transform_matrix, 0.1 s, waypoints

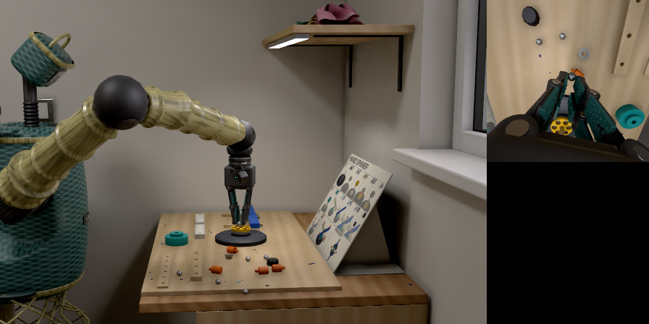R 668 -112 119, 0 -1 -100, -99 17 0, 13. Camera 697 -1839 519, -1 99 -14, 100 1 -1
matrix: -0.171 -0.985 0.000 0.668 -0.985 0.171 -0.006 -0.112 0.006 -0.001 -1.000 0.119; gripper: 0.013

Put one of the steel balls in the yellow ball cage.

matrix: -0.171 -0.985 0.004 0.677 -0.985 0.170 -0.006 -0.011 0.005 -0.005 -1.000 0.139; gripper: 0.009
